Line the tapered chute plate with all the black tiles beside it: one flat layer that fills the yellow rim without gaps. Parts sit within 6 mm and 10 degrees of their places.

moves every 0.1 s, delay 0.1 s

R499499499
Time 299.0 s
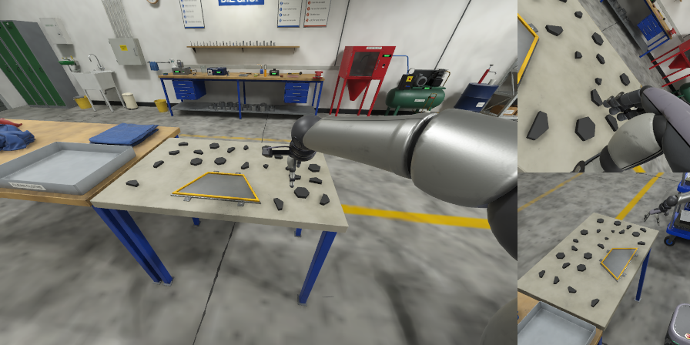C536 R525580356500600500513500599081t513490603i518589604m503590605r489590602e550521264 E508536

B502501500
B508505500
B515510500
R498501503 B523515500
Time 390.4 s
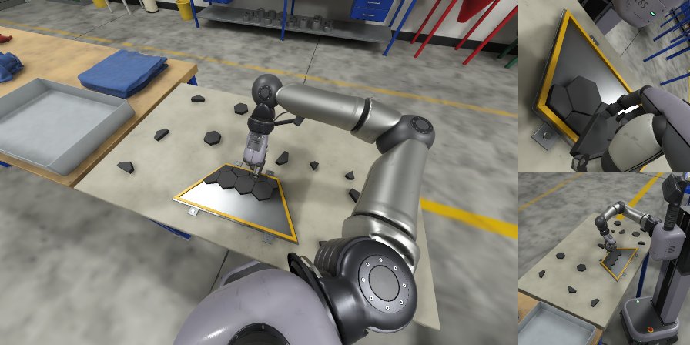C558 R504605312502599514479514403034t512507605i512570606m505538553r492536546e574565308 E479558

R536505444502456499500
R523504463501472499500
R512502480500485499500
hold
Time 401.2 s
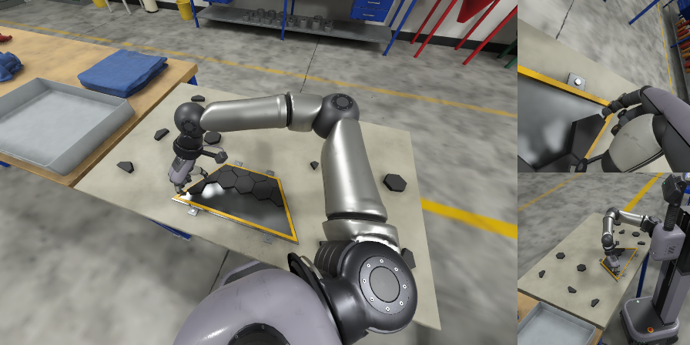C558 R454609308512599511424516436044t512500605i513578605m505536562r492534555e538559319 E479558

R503488544498521503500
R505490562497529505500e517503499
R506494574497535506500e515506500
R507498580498537507500e513507500
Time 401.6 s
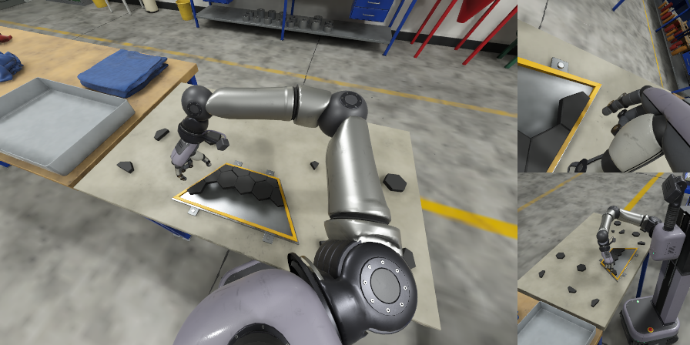C558 R455605321510599505412511455045t512500605i513579605m505536562r492534555e543560319 E479558

R507503581499538507500e509507500
R507507579499538507500e503506501
R506509569500533506500e500507501
R505509556501527505500
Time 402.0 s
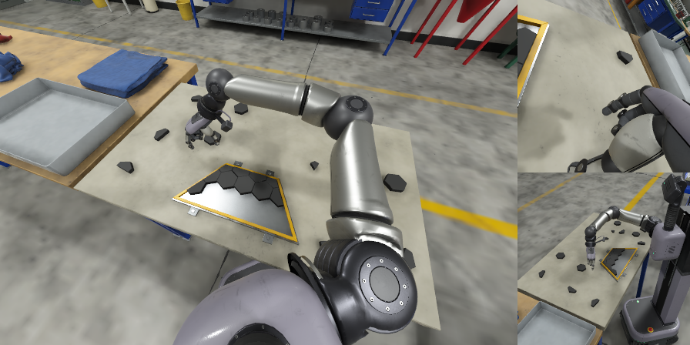C558 R457606347503600500400503494045t512500605i513579605m505536562r492534555e545562319 E479558

R503506536501517503500
hold
hold
hold
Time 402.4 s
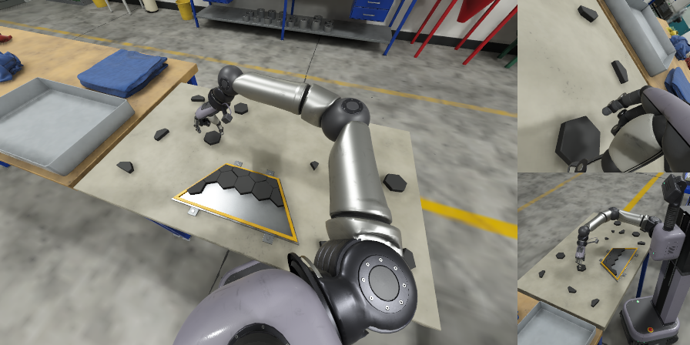C558 R458608358500600500401500513045t512500605i513579605m505536562r492534555e544563319 E479558

hold
hold
R499509499500501500500
R499518500t500504500i500495500
R500521500
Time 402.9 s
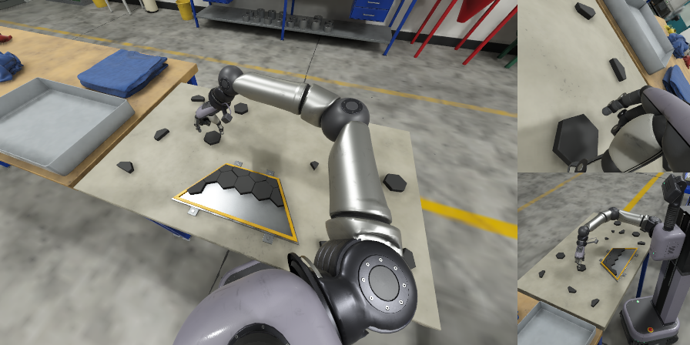C558 R458609359500600500401500513044t512500605i513578605m505536562r492534555e544563319 E479558

R500516499t500505500i500495500
R500509499t500504500i500495500
Rt500504500i500495500
Rt500503500i500495500
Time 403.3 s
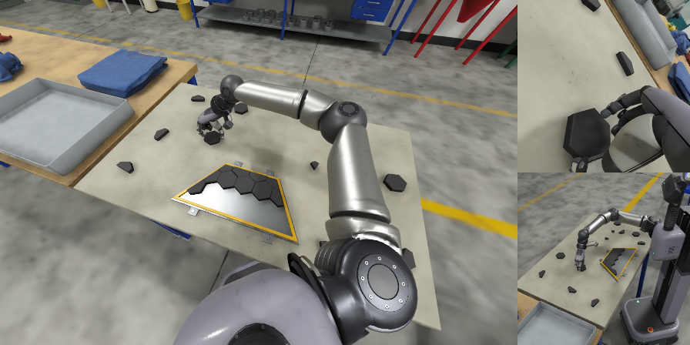C558 R458614359500600500401500514036t512505604i513572605m505536562r492534555e544565319 E479558

Rt500499500i500499500
Rt501505500i501493500
Rt501512499i501487499m500500498r500500498
Rt501516499i501483499m500500497
Rr500500498
Rt500517499i501482498m500500497r500500498
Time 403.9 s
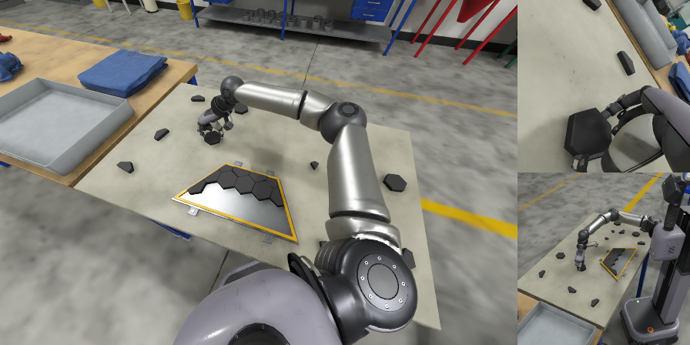C558 R458614359500600500401500514033t513507604i512570606m505536559r492534553e544565319 E479558

Rt501517498m500500497r500500498
R499498499r500500498
R499492499m500500497r500500498
R499484497501499499500
R501474487501495499500m500500498r500500498
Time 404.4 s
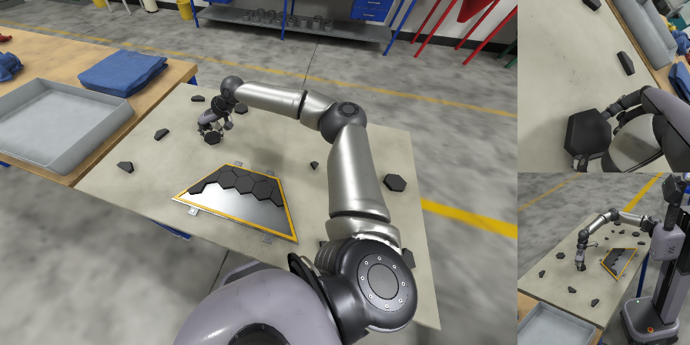C558 R458614359500600500401500514033t513507604i512569605m505536556r492534550e544564319 E479558

R502469472501489498500e509487497
R505472450500479496500t500517498m500501498r500501498e514489496
R508479431500471494500e516492496
R510488418500465493500e515494496
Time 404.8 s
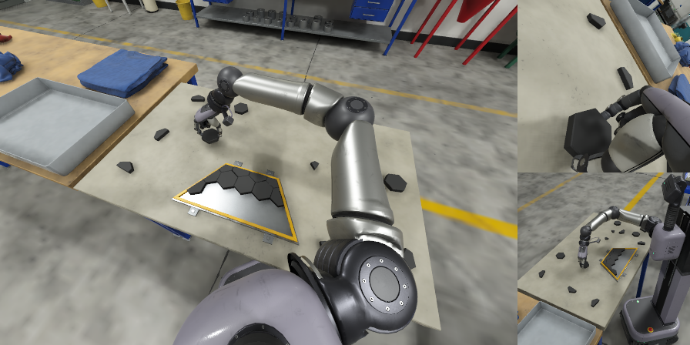C558 R459605349502600501400502500033t512507604i512569605m505537554r492535548e548561318 E479558

R511494412501462493500e511496497
R511500409502461493500r500501499e507497498
R511504411502462493500
R510507421503466494500
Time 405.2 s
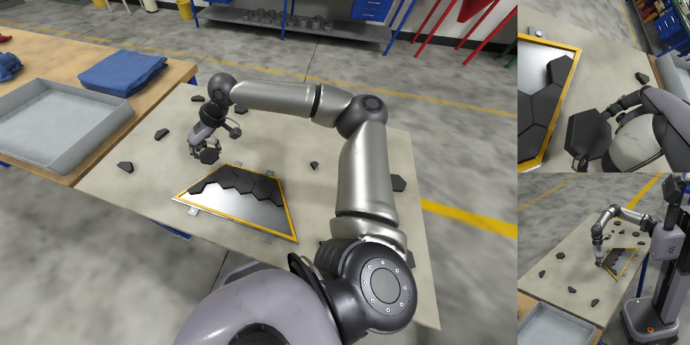C558 R462604323509599505408510461033t512507604i512569605m505537553r492536547e551559317 E479558

R508507435502472495500
R505505457501481497500
R503503477500490498500
hold
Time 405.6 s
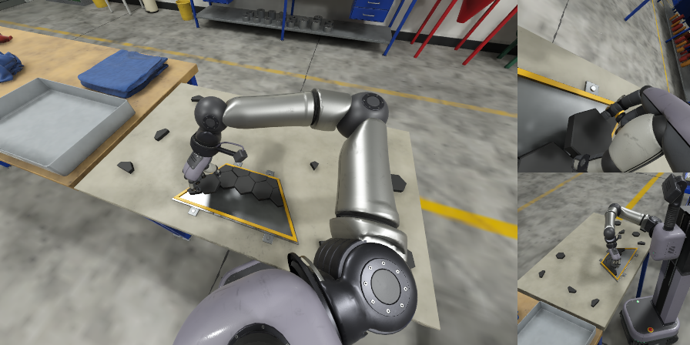C558 R465606304511599510424516437033t512507604i512569605m505537553r492536547e550558317 E479558

hold
hold
hold
R499504499
R498510499499500500500
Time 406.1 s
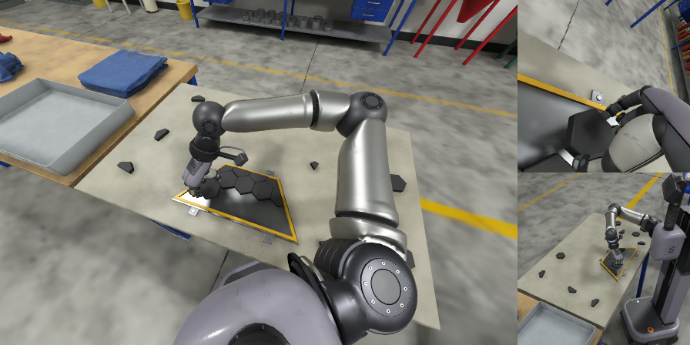C558 R465606303512599510425516436033t512507604i512569605m505537553r492536547e549558317 E479558

R499513499
R499513499e499511502
R500510501e500507501
R500506503t501513499i502487499e500507501
